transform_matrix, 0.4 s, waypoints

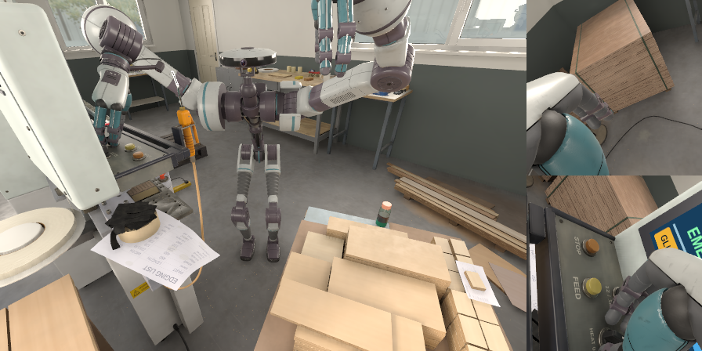R 711 -285 1231, 9 -32 -94, 96 27 0, 24, tips 22 36 153, 29 81 155, 5 80 154. L 762 236 1409, 0 0 -100, -100 0 0, 119, tips 21 14 152, 30 -130 154, 6 -130 154. Base. Camera 1265 162 1461, -85 -8 -52, -8 100 -3
right matrix: -0.251 0.964 0.092 0.711 0.909 0.267 -0.320 -0.285 -0.333 0.003 -0.943 1.231; gripper: 0.024; thumb: 0.022 0.036 0.153; index: 0.029 0.081 0.155; middle: 0.005 0.080 0.154
left matrix: 0.000 -1.000 0.000 0.762 -1.000 0.000 -0.001 0.236 0.001 0.000 -1.000 1.409; gripper: 0.119; thumb: 0.021 0.014 0.152; index: 0.030 -0.130 0.154; middle: 0.006 -0.130 0.154
base: 0.000 0.000 0.000

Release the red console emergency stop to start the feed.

right matrix: -0.294 0.947 0.127 0.685 0.880 0.320 -0.351 -0.289 -0.374 0.009 -0.928 1.278; index: 0.029 0.080 0.154
